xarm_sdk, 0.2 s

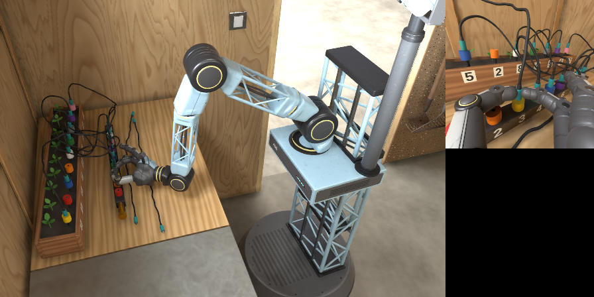R 787 -207 956, 81 -59 -9, -59 -81 -1, 4, tips 0 -16 157, 30 95 176, 0 12 160, -30 94 176. Base. Camera 822 1014 2073, -28 -70 -66, -93 36 2
arm.set_servo_cartesian([787.0, -207.2, 955.8, -175.2, -84.8, -40.9])
arm.set_gripper_position(24)
arm.move_thumb(0.0, -15.8, 157.3)
arm.move_index(30.3, 95.1, 175.7)
arm.move_middle(0.0, 11.7, 160.1)
arm.move_ring(-30.3, 94.3, 175.9)
base.move(0.0, 0.0, 0.0)

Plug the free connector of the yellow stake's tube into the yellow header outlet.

arm.set_servo_cartesian([786.2, -207.5, 936.7, -178.9, -84.4, -37.1])
arm.set_gripper_position(0)
arm.move_thumb(0.0, 7.9, 139.5)
arm.move_index(30.3, 95.2, 175.6)
arm.move_middle(0.0, -25.3, 128.2)
arm.move_ring(-30.3, 94.4, 175.8)
